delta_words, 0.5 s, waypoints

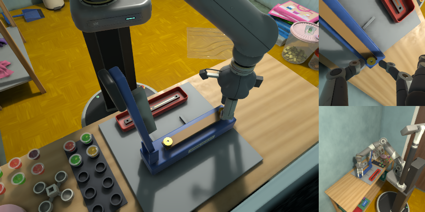R 214 557 419, 1 100 3, 22 -4 97, 39, tips 0 -33 176, 30 124 157, 0 30 178, -30 124 158. Base. Camera 686, 0 80 60, 100 0 0

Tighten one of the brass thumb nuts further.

R left 29 up 23 near 17 tipnear 2 ccw 14 tipleft 6 open 1t500499500i500501498m500500500r500500500 B500500500
